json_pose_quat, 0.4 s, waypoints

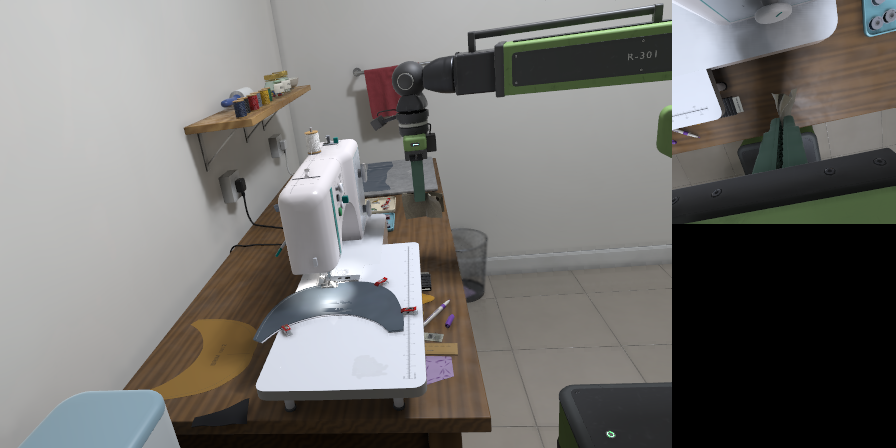R 608 -137 898, 0 1 -100, 0 -100 -1, 3. Camera 602 919 1253, 18 -92 -35, -98 -14 -15
{"arm": {"position": [0.608, -0.137, 0.898], "rotation": [0.004, -1.000, 0.000, 0.000], "gripper": 0.003}}

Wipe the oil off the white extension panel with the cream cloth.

{"arm": {"position": [0.606, -0.260, 0.898], "rotation": [-0.001, -1.000, 0.001, 0.000], "gripper": 0.006}}
